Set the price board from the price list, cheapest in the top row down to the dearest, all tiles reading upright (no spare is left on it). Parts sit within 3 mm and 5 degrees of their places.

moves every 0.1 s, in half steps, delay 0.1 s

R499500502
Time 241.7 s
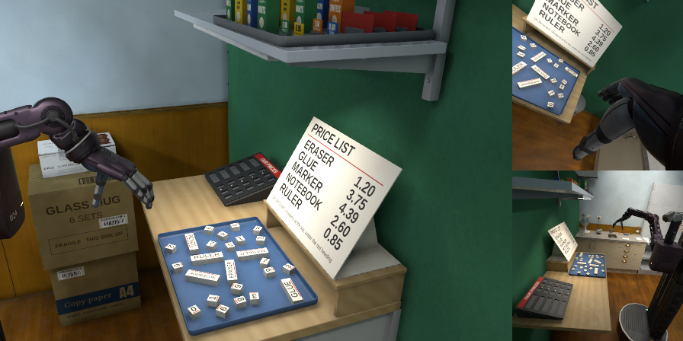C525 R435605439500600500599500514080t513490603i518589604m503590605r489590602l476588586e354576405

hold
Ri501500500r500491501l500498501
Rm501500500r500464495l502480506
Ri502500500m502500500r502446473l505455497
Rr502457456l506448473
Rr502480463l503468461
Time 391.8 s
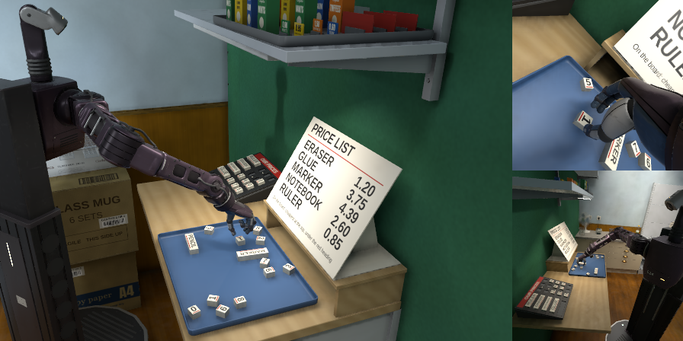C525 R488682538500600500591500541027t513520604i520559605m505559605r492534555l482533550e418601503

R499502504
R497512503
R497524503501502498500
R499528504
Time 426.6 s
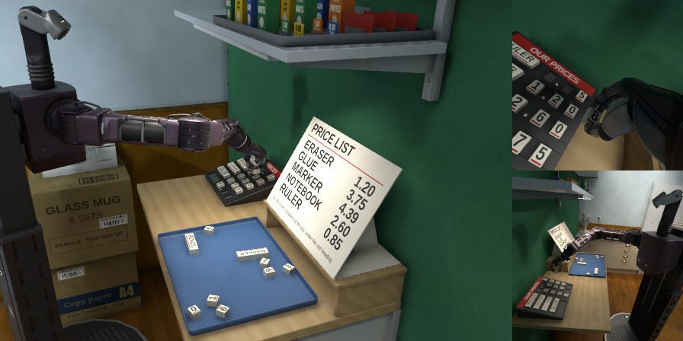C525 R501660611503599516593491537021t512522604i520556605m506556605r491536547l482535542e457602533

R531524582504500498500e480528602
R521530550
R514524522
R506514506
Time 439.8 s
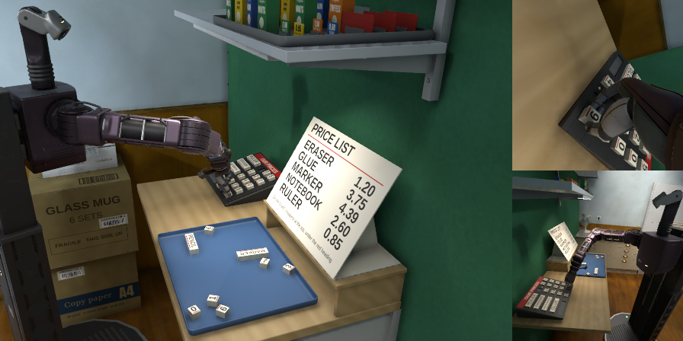C525 R474683607538593499467514593017t513523604i520553605m505553605r492535547l482535543e457605530

R506504496516494528500
R506504498514494522500i500495499r500501499
R504504500
hold
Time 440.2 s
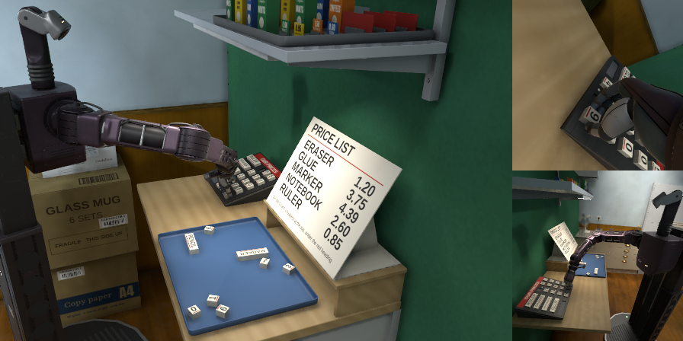C525 R475684607524597508463502593017t513523604i520553605m505553605r492535547l482535543e456609528

R498500500500500500500
hold
hold
Rt500510498i499496499m500496499
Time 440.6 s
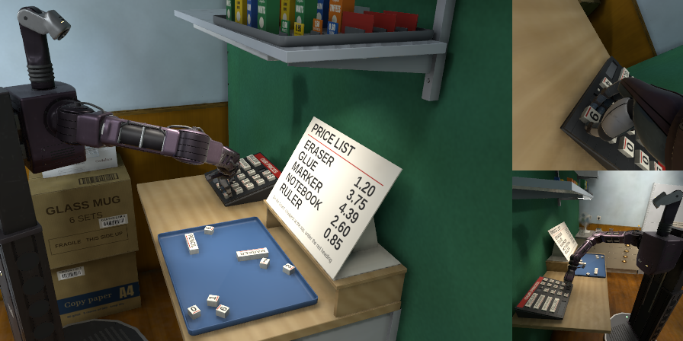C525 R475684607523597509462501592017t513523604i520553605m505553605r492536547l482535542e456610527

Rt500503499i500499499m500498499
Rt500499500i500501500m500501500
Rt500497500i500503500m500503500
Rt500497500i500504500m500504500
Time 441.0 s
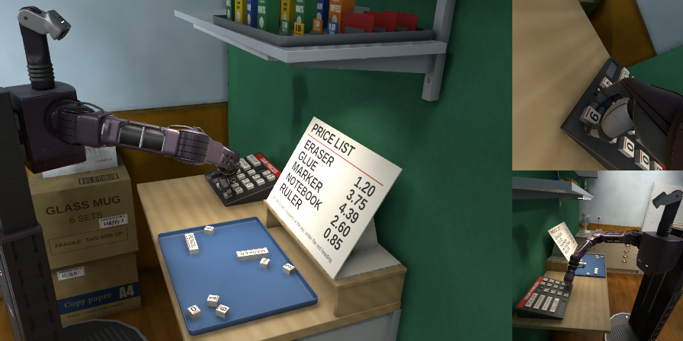C525 R475684606523597509462501592021t513521604i520554605m505554605r492536547l482535542e456610527

hold
Rt500499500
hold
R498496502m500501500
R494486500i500501501
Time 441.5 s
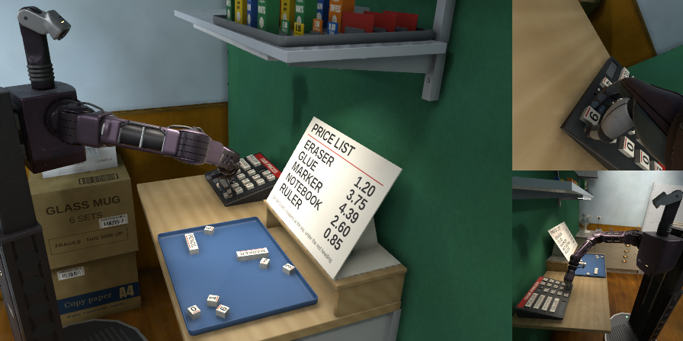C525 R475684606523597509462501592025t513519604i520557605m506557605r492536547l482535542e456610527

R490470498t500501500i500502500m500502500r500500501l500500501
R482452488498500502500r500498505l500498504
R476442482r500499504l500499503
R474450478r500498504l501499505
